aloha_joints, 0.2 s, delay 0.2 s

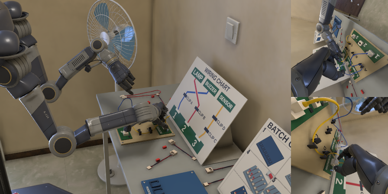R joints 27 33 -30 69 63 -58 -105, 642 -150 41, 66 5 -75, 10 98 15, 13, tips 15 28 125, 16 66 126, 6 45 64, -10 42 57, -22 41 52. L joints -39 32 30 99 18 -90 -90, 529 0 141, 58 -1 -81, 1 100 0, 18, tips 15 -24 124, 15 -70 126, 6 -44 74, -10 -40 66, -22 -39 60. Torso joints 532. Base. Camera 210 -1249 814, 26 84 -48, 96 -30 1
[-0.672, 0.560, 0.528, 1.727, 0.313, -1.572, -1.570, 0.18, 0.015, -0.024, 0.124, 0.015, -0.070, 0.126, 0.006, -0.044, 0.074, -0.010, -0.040, 0.066, -0.022, -0.039, 0.060, 0.466, 0.575, -0.520, 1.198, 1.095, -1.011, -1.840, 0.13, 0.015, 0.028, 0.125, 0.016, 0.066, 0.126, 0.006, 0.045, 0.064, -0.010, 0.042, 0.057, -0.022, 0.041, 0.052, 0.532, 0.000, 0.000, 0.000]

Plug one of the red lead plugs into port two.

[-0.672, 0.561, 0.528, 1.727, 0.313, -1.573, -1.570, 0.18, 0.014, -0.025, 0.124, 0.015, -0.070, 0.125, 0.006, -0.043, 0.074, -0.010, -0.040, 0.066, -0.021, -0.039, 0.060, 0.484, 0.670, -0.584, 1.257, 1.038, -1.147, -1.690, 0.22, 0.015, 0.022, 0.125, 0.016, 0.072, 0.126, 0.006, 0.045, 0.072, -0.010, 0.041, 0.064, -0.021, 0.040, 0.057, 0.531, 0.000, 0.000, 0.000]
